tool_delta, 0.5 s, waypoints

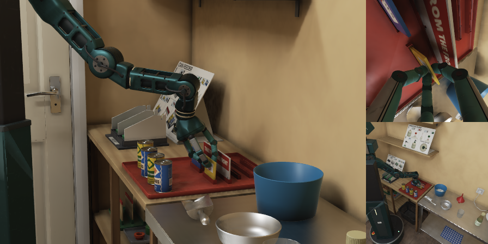R 79 525 1798, 48 86 -16, 67 -48 -56, 5, tips 0 -7 153, 14 8 154, -8 5 154. Base. Camera 587, 0 22 98, 100 -1 0

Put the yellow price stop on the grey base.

R502506491500500500495t500512491i480488488m517490488 B500500500
